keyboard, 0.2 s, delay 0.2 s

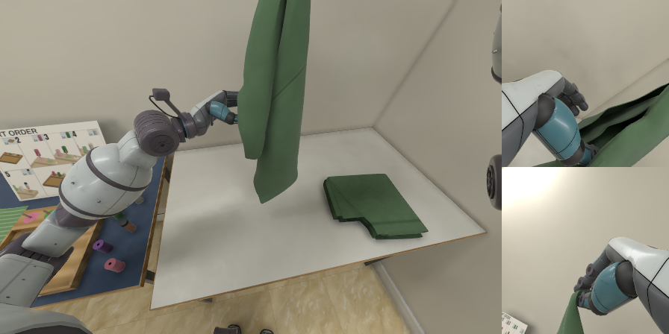R 81 -64 398, -80 57 19, -28 -63 72, 0, tips 20 45 154, 35 61 154, 5 61 153. L 13 245 411, 99 11 -7, -7 0 -100, 70, tips 21 -13 153, 30 -103 154, 6 -103 155. Base. Camera 661, 0 76 65, 100 0 0

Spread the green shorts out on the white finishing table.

-
